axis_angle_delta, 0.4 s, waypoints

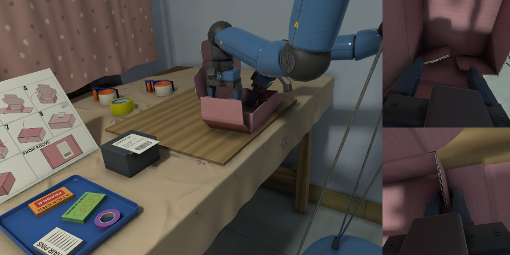R 500 -147 34, 52 10 -85, 17 -99 -1, 24. L 460 70 92, 2 0 -100, -100 -9 -1, 80. Base. Camera -92 785 434, 65 -64 -41, -74 -67 -11

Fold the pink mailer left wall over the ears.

right position: 0.0 0.0 0.0; gripper: 0.0
left position: -0.5 0.0 -1.2; rotation: 0.09 0.97 -0.22 0.9; gripper: 8.2
base: 0.0 0.0 0.0
